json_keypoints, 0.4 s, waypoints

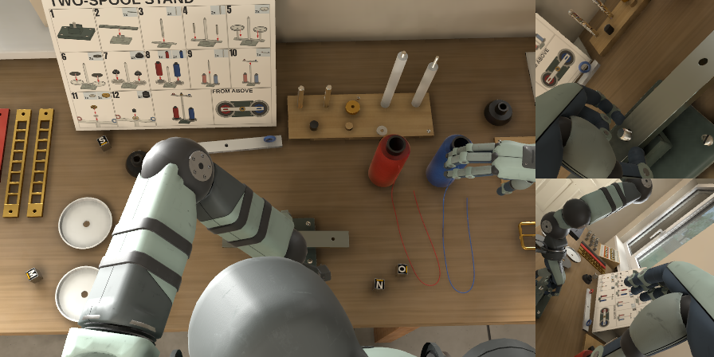R 381 -281 1073, 8 41 -91, 20 88 42, 81, tips 13 -10 103, 18 89 104, 3 90 105, -11 90 102. L 372 0 794, -2 -7 -100, -100 2 2, 17, tips 13 -18 91, 14 -58 92, 5 -38 52, -8 -36 47. Base. Camera 77 30 1935, 35 0 -94, -3 -100 -1
{"right": {"points": [371.3, -331.0, 1182.0, 371.4, -325.7, 1052.0, 391.1, -236.7, 1094.5], "thumb": [12.5, -10.4, 103.3], "index": [17.7, 89.0, 104.3], "middle": [3.3, 89.6, 105.3], "ring": [-10.5, 89.9, 102.2]}, "left": {"points": [374.3, 8.9, 914.1, 353.4, 0.8, 794.8, 390.4, 0.1, 794.1], "thumb": [12.9, -18.2, 91.1], "index": [14.0, -57.9, 92.1], "middle": [5.4, -37.6, 52.4], "ring": [-8.4, -35.7, 47.3]}, "base": [0.0, 0.0, 0.000]}

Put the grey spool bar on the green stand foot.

{"right": {"points": [371.5, -331.0, 1182.0, 371.6, -325.7, 1051.9, 391.3, -236.7, 1094.5]}, "left": {"points": [373.4, 9.1, 914.5, 351.7, 1.1, 795.2, 390.2, 0.3, 794.5], "thumb": [12.9, -17.2, 91.2], "index": [14.2, -58.5, 92.6], "middle": [5.5, -37.7, 53.2]}, "base": [0.1, 0.1, 0.000]}
